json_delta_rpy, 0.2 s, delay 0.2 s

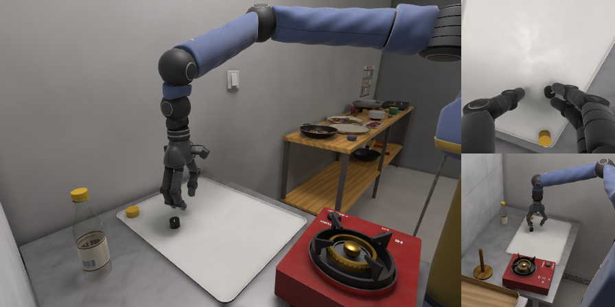R 801 -535 90, -2 1 -100, 81 59 -1, 49, tips 0 -37 176, 15 35 178, -15 35 179. Base. Camera 1019 71 446, -50 -80 -33, -85 53 -1

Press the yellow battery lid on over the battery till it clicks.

{"arm": {"position": {"x": 33.2, "y": -33.4, "z": -6.4}, "rotation": {"roll": -0.2, "pitch": -0.3, "yaw": -5.9}}}
